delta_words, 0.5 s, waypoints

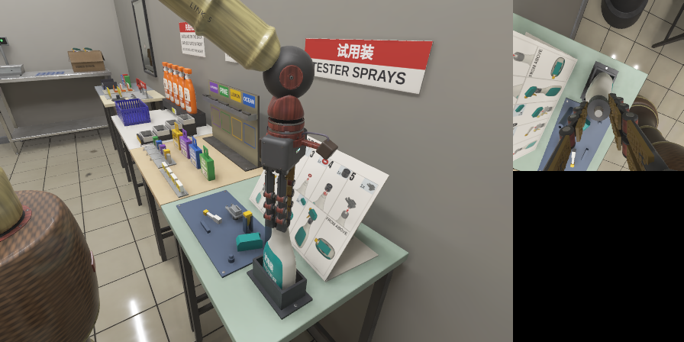R 51 337 459, 0 100 1, -52 1 -85, 36. Camera 548, 0 46 89, 100 0 0

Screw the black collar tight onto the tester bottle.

R down 1 away 1 cw 49 close 8
